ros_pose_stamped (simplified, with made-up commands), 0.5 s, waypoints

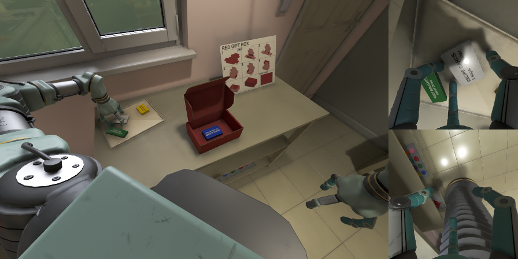R 349 -279 129, 0 0 -100, -100 -5 0, 85, tips 0 -51 147, 44 25 146, -43 25 146. L 345 643 24, 0 0 -100, 88 47 0, 74, tips 0 76 146, 26 -15 146, -26 -15 146. Base. Head 27 52. Camera 91 36 594, 55 29 -79, 46 -89 0
right_pose: {position: {x: 0.3493, y: -0.2792, z: 0.1292}, orientation: {x: -0.723, y: 0.691, z: 0.000, w: 0.001}}
right_gripper: {position: 0.0846}
right_thumb: {thumb_x: 0.0000, thumb_y: -0.0505, thumb_z: 0.1468}
right_index: {index_x: 0.0436, index_y: 0.0249, index_z: 0.1464}
right_middle: {middle_x: -0.0433, middle_y: 0.0254, middle_z: 0.1463}
left_pose: {position: {x: 0.3449, y: 0.6428, z: 0.0241}, orientation: {x: 0.513, y: 0.858, z: 0.000, w: 0.000}}
left_gripper: {position: 0.0743}
left_thumb: {thumb_x: 0.0000, thumb_y: 0.0761, thumb_z: 0.1464}
left_index: {index_x: 0.0255, index_y: -0.0147, index_z: 0.1461}
left_middle: {middle_x: -0.0257, middle_y: -0.0153, middle_z: 0.1460}
base: {forward: 0.0000, left: 0.0000, turn_left: 0.000}
head: {pan: 0.479, tilt: 0.901}

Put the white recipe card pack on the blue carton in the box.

right_pose: {position: {x: 0.3493, y: -0.2793, z: 0.1291}, orientation: {x: -0.723, y: 0.691, z: 0.000, w: 0.001}}
right_gripper: {position: 0.0848}
right_thumb: {thumb_x: 0.0000, thumb_y: -0.0506, thumb_z: 0.1468}
right_index: {index_x: 0.0438, index_y: 0.0248, index_z: 0.1463}
right_middle: {middle_x: -0.0436, middle_y: 0.0257, middle_z: 0.1467}
left_pose: {position: {x: 0.3448, y: 0.6432, z: 0.0217}, orientation: {x: 0.513, y: 0.858, z: 0.001, w: 0.000}}
left_gripper: {position: 0.0683}
left_thumb: {thumb_x: 0.0000, thumb_y: 0.0661, thumb_z: 0.1484}
left_index: {index_x: 0.0258, index_y: -0.0150, index_z: 0.1462}
left_middle: {middle_x: -0.0258, middle_y: -0.0148, middle_z: 0.1460}
base: {forward: 0.0001, left: -0.0002, turn_left: 0.000}
